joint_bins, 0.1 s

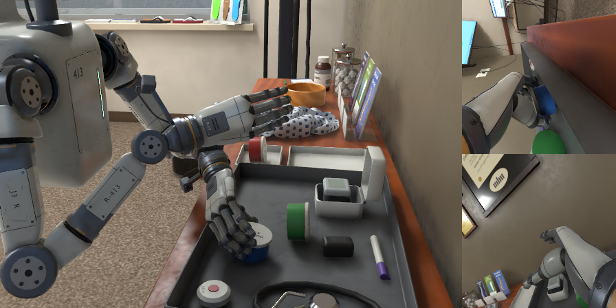R joints 7 20 -27 137 1 -32 89, 426 16 277, 42 90 -7, 84 -36 40, 96, tips 15 -12 123, 21 106 124, 4 106 125, -13 107 122, -28 104 102. L joints 22 21 -49 113 35 -50 -66, 425 -72 36, 75 -19 -63, 26 97 1, 65, tips 15 -7 124, 21 -88 125, 4 -87 125, -13 -81 122, -27 -84 109. Torso joints 503. Camera 516 -793 505, -16 91 -38, 99 17 -1

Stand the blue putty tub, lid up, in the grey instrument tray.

128 128 128 128 128 128 128 255 128 128 128 128 128 128 128 128 128 128 128 128 128 128 128 127 128 128 127 128 130 127 133 128 128 128 128 128 128 128 128 128 128 128 128 128 128 128 128
